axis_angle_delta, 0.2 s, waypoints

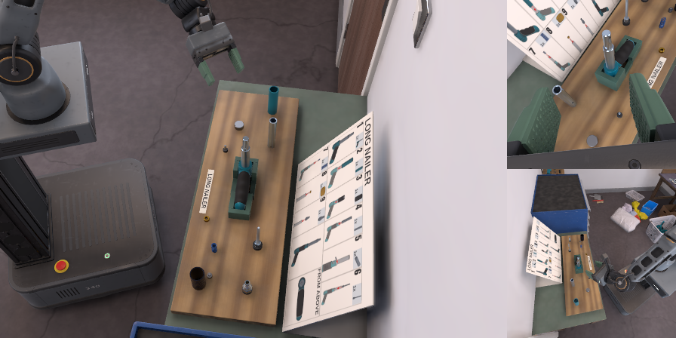R 517 -143 276, 25 -83 -49, -96 -27 -3, 66. Camera 356 -950 1132, 16 52 -84, 97 -26 2

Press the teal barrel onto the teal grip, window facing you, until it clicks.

position: 4.6 2.6 -2.6; rotation: 0.27 0.23 0.94 9.6
